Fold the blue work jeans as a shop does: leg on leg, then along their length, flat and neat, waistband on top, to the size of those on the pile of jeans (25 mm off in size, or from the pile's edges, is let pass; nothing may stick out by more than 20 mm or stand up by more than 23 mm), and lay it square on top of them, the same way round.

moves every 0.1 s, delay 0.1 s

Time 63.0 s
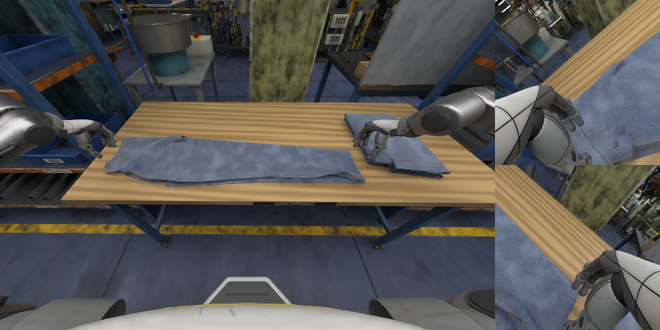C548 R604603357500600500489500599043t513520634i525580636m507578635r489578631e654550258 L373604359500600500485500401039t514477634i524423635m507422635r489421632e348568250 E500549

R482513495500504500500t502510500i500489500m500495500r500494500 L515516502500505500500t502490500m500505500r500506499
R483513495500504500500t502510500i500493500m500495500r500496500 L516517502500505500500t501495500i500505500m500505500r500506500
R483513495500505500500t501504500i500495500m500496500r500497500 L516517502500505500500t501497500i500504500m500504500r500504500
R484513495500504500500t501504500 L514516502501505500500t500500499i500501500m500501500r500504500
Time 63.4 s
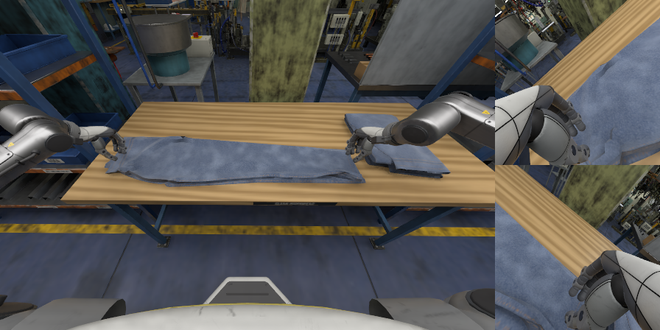C548 R597608356500600500495500600020t516532635i525568636m507569636r489569631e653553262 L379611361500600500478500403020t516468634i524432635m507431636r489430631e349573252 E500549

R487514496500503500500t500506498i499496498m500498499 L512517502501504500500t501491498i500505499m500503499
R493515497500502500500t500502500i500500499m500499500 L507517500t500500501i500501500m500501500
R497516498i500501500 L503516499t500501500i500501500m500501500
R499513498 L501513499t500493498i500505499m500503499
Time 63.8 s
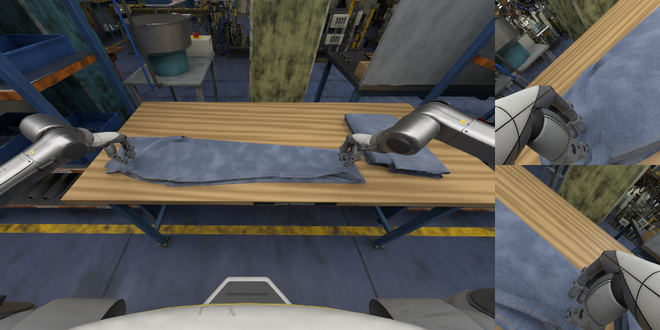C549 R593615355500600500500500600014t516536634i525565635m507566635r489567631e652558264 L383618361500600500473500404014t516464634i524435635m507434635r489433631e351578253 E500549

R500509499 L500509499t500499500i500499500m500501500
Lt500501501m500499500
L500501499
Lm500499500
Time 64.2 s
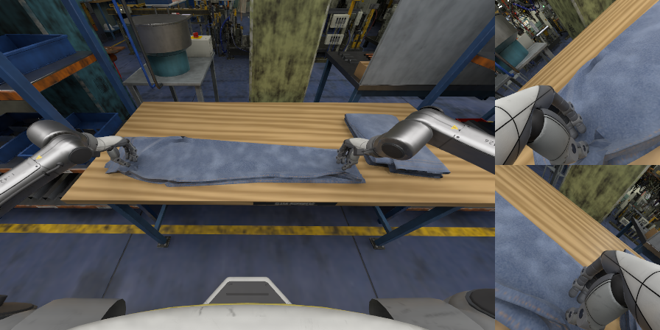C548 R593618355500600500500500600015t516535635i525566635m507566635r489567631e652561265 L383622362500600500473500404013t516464634i525434635m507434635r489433631e351581253 E500549

hold
R501500499
R501501498 L500499498
R500503496 L499500496
R500505494 L499501494
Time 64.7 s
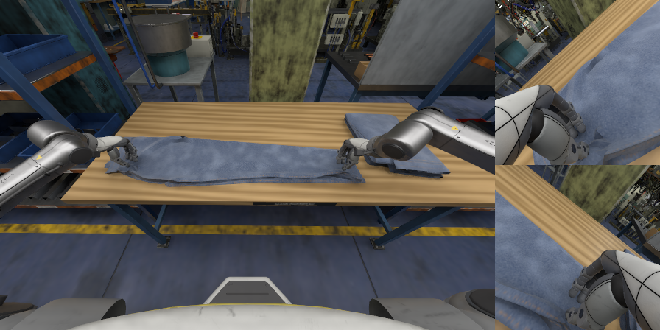C548 R593618354500600500500500600015t516535635i525566635m507566635r489567631e652561264 L383622361500600500474500404015t516464634i525434635m507434635r489433631e351581253 E500549

R500507493 L498503493
R500510495 L498504493
R500512498 L499505494
R500512499 L500506496
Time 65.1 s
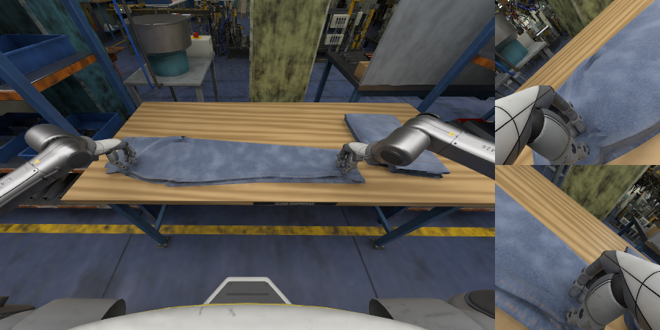C548 R593622353500600500500500600015t516535635i525566635m507566635r489567631e652561263 L383624359500600500474500404015t516464634i525434635m507434635r489433631e351581251 E500549

R500511499 L500507498
R500508499 L500506499
R501506499 L500504499
R501504499
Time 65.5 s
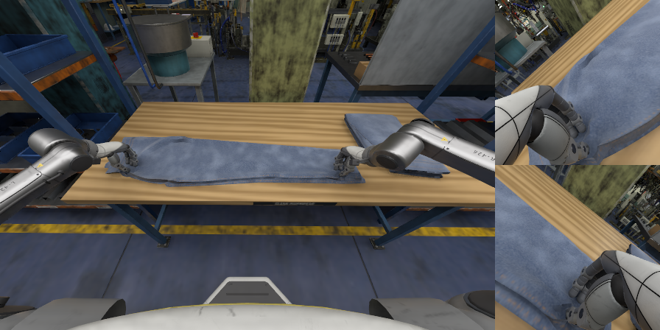C548 R593626353500600500500500600014t516536634i525566635m507566635r489567631e652564263 L383626359500600501474501404014t516464634i524434635m507434635r489433631e351582250 E500549

Lt500501500
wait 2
R501503498t500498500i500501500m500502500r500501500 L500501498t499503501i501498501m500498501r500498500
R501503496t499493500i500506500m499506500r500504500 L500501497t499507500i501494501m500494501r500495500
R501503495t498489500i500510500m499511500r500508500 L499502496t498512500i501489501m500489501r500491500
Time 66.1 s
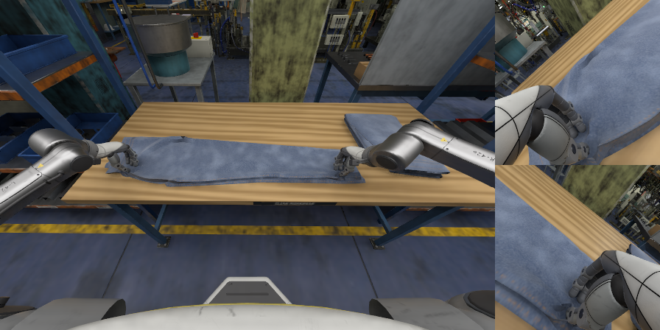C548 R593626353500600500500500600015t516536634i525567635m507567635r489568631e652564264 L383626359500600501474501404016t516465634i525433635m507433635r489432631e351582250 E500549

R501502494t497483500i499514500m499515500r500510500 L499502496t497516499i500484500m500485500r500490500
R500502494t497479500i499518500m500518500r500511500 L500501496t498515499i500483499m499484500r500492500
R500502495t496477499i499519500m500518500r500511500 L500501497t498512499i500485499m499487500
R500502496t497482498i500518499m500516499r500508500 L499501497t500502500
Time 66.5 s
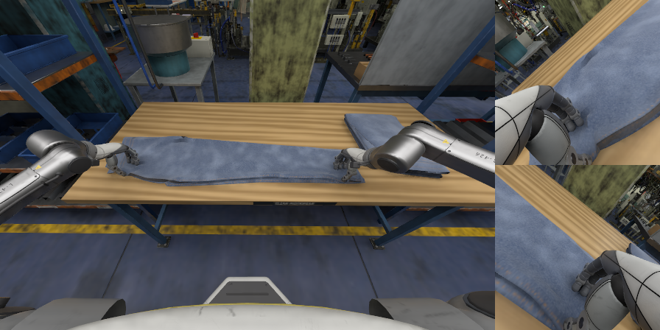C548 R593626351500600500500500600048t513518634i524581635m506583634r489580631e652563263 L382626357500600501473501404048t513482633i525419635m506418635r489421631e351582249 E500549

R501502496t499496500m500511500r500505500 L499501497t501491500i500501500m500500501r500502500
R501501495t501506501 L500501497t502476498i499513500m501507500r500503500
R500501495t501509501i501503500m501502501 L500501497499500500500t500499501i500501501m501500501r500499500
R500501495t501506501i501500501m501499502 L499501497t499504501i500500501m500501501
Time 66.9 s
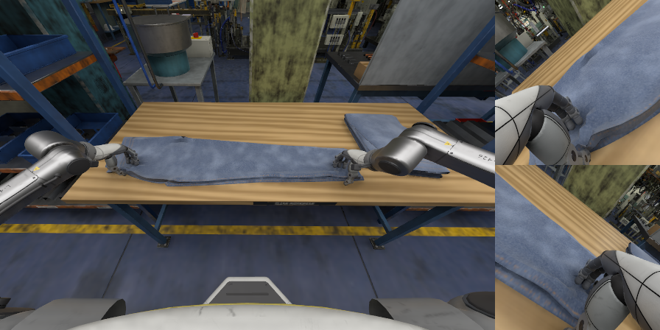C548 R593627349500600500500500600068t512511634i524595634m506595634r489587631e653562261 L382626357500600501473501404034t515470633i525420635m506419635r489422631e351582248 E500549

R500501495i501497501m501496502 L499501496t499501500i500502500m500501500r500499500
Ri501495501m500494502 Lt502480496i499511499m500506499r500504500
Ri501494501m500492501 Lt500502500i500502500m500503500r500499500
Ri500494501m500492501 Lr500498500
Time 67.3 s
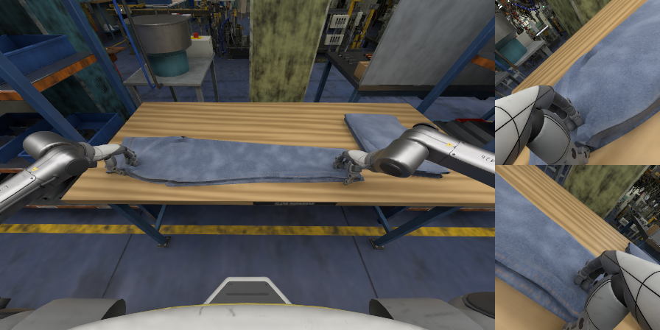C548 R593626348500600501500499600062t513515634i525592635m507594635r489587631e653562260 L382626356500600501473501404027t516465632i524423635m506420635r489423631e350581247 E500549

Ri500494501m500492501 Li501496501m500500501
Ri500495500m500492500
Ri500496500m500493500
Li500497500
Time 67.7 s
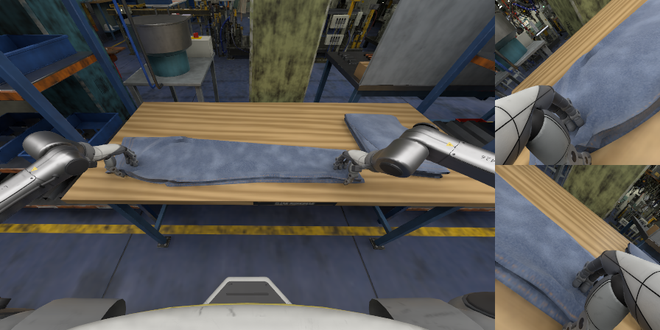C548 R593626348500600501500499600055t513515634i525586636m507587636r489587631e653562260 L382626356500600501473501404041t514478634i525422636m507420635r489420631e350581247 E500549

R501501498m500495500 L500500499
R501498498 L500497499
R500494498 L500491499i500497500m500501500
R500487498i499499500m499498500 L500484499
R501481499i499500500m499501500 L499478499i500501500
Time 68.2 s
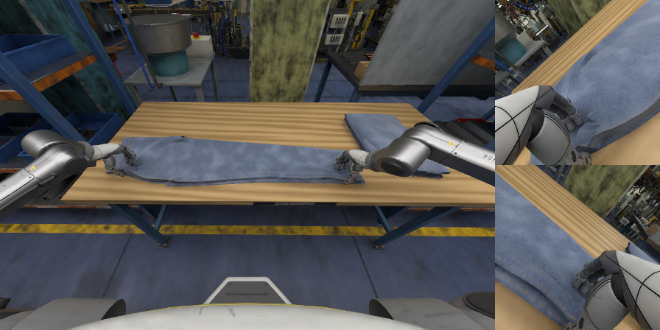C548 R593625348500600500500500600052t513516634i525585636m507583636r489587631e653561260 L382625356500600500473500404042t514478634i525419635m507420636r489420631e350580247 E500549

R502477500i500501500m500503500 L496475500500501500500
R504478502m500504500 L492475503
R509480505500500500500 L486476506500502500500
R515482508i500501500 L482479507500503500500
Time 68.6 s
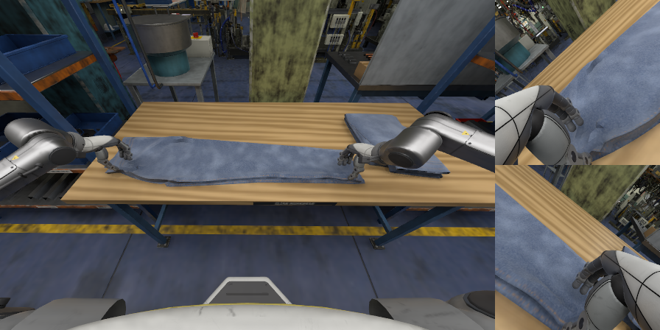C548 R593617348500600500500500600053t513516634i525585636m506585636r489587631e654556260 L380616356500600500473500404041t514478634i525420635m507421636r489420631e349574248 E500549

R517483509 L480479507500503500500
R517484508 L480479507500502500500
R517484508 L480479507500502500500
R517485509 L481480507500503500500
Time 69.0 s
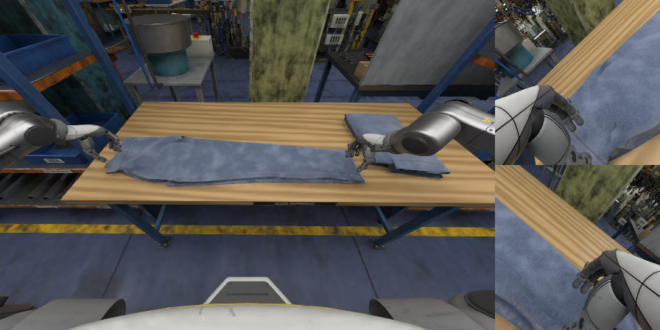C548 R600610352500600500500500600054t513516634i525586636m506586636r489587631e654551258 L372607359500600500469500405041t514478634i525420635m507421636r489420631e348568250 E500549

R516486508 L483482506
R513488506 L485484505500502500500
R509490504 L489488504
R507493503 L493492502
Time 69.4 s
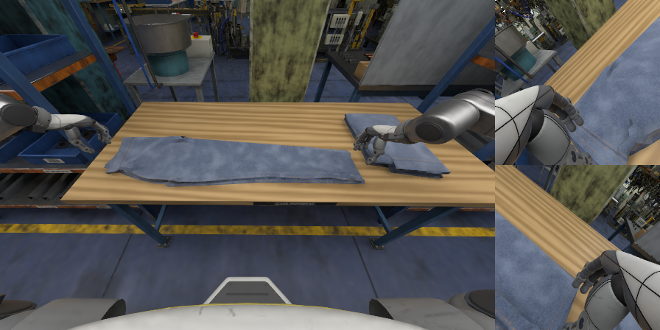C548 R606605355500600500500500600054t513516634i525586636m506586636r489587631e654547257 L366601362500600500466500406041t514478634i525420635m507421636r489420631e348564253 E500549

hold
L499498499
hold
hold
R500500499500503500500t500498500i500502500m500502500r500502500
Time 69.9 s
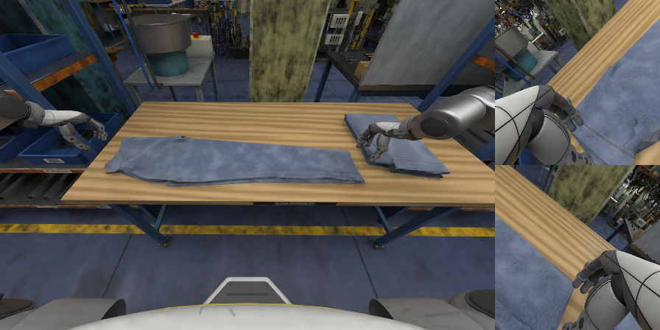C548 R608603356500600500500500600054t513516634i525586636m506586636r489587631e654547257 L363598363500600500465500406041t514478634i525420635m507421636r489420631e348563254 E500549

R500500500500506500500t500497500i500503500
R500501501500509500500r500502500
R500502501500512500500
R499503501500515500500
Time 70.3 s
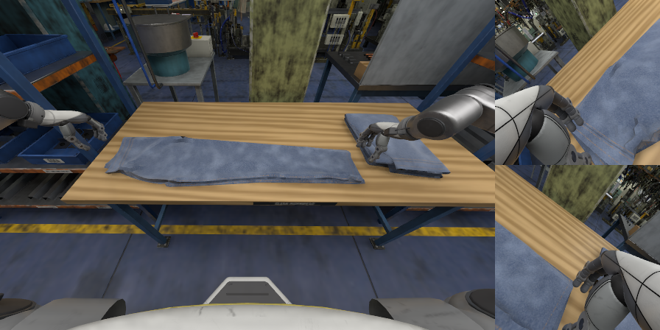C548 R608603357500600500507500600059t512513634i525589636m506588636r489589631e654548258 L363598363500600500465500406041t514478634i525420635m507421636r489420631e348563254 E500549

R499503501500517500500
R499504502500517500500
R499504502499517500500
R500503502499518500500
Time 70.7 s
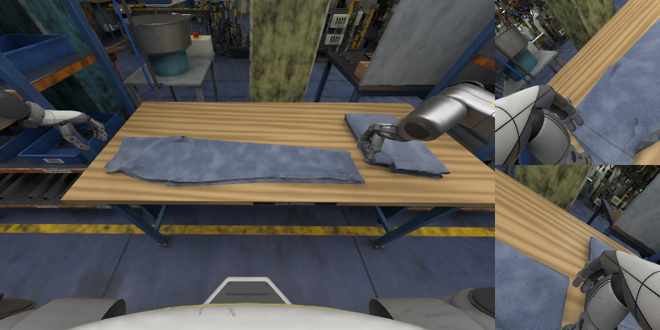C548 R607605358499600500530500596059t512513634i525589636m506588636r489589631e653551263 L363598363500600500465500406041t514478634i525420635m507421636r489420631e348563254 E500549

R500503502499518500500e494516518
R499503501500518500500
R499504501500518500500
R499504502499518500500
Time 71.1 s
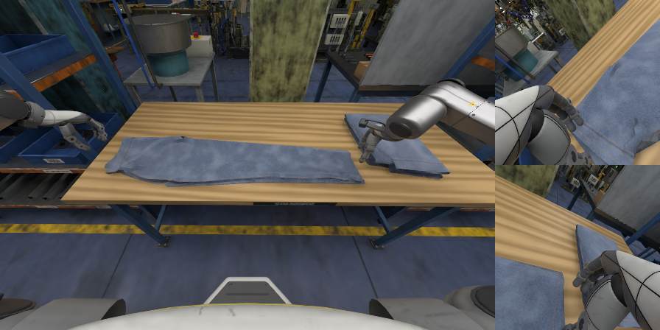C548 R607607359498600499550502586059t512513634i525589636m506588636r489589631e651556269 L363598363500600500465500406041t514478634i525420635m507421636r489420631e348563254 E500549

R499504502499517500500
R500504502499518499500
R500503502499518499500
R499503502499518500500
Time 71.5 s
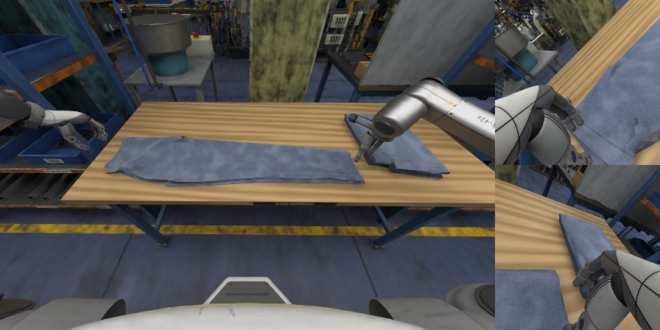C549 R607609360498600499573502568059t512513634i525589636m506588636r489589631e648560276 L363598363500600500465500406041t514478634i525420635m507421636r489420631e348563254 E500549

R499504501499517500500e490505519
R499505501499517500500e490500519
R500506501500518500500e490498518
R500507501500518500500e490495518
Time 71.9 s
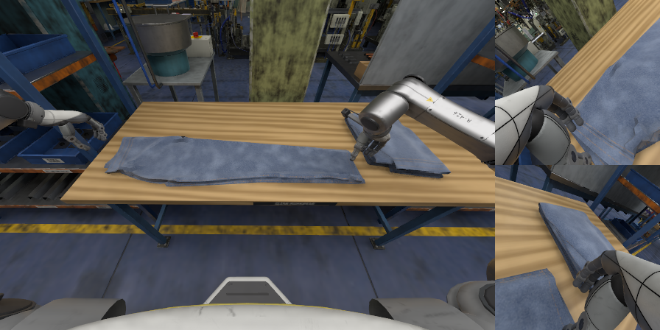C549 R606610361497600498588503548059t512513634i525589636m506588636r489589631e644562284 L363598363500600500465500406041t514478634i525420635m507421636r489420631e348563254 E500549

R500510500500518500500e490497517
R500512501500518500500e490500516
R500512500500517500500e489500516
R500511500499515500500e490498515
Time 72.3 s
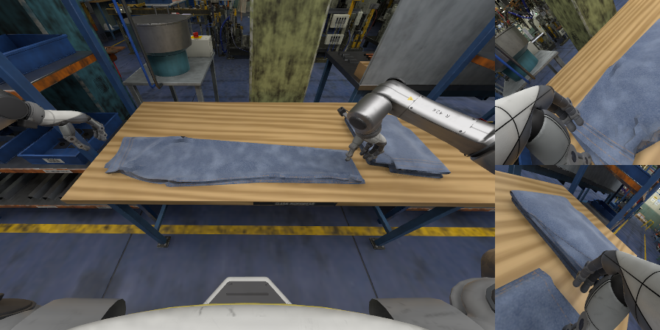C549 R606614361496600500597503523059t512513634i525589636m506588636r489589631e640561290 L363598363500600500465500406041t514478634i525420635m507421636r489420631e348563254 E500549

R500509500500514500500e491495514
R500507500500511500500e493495511
R500504499500507500500e494499508
R500501499500503500500e496500505
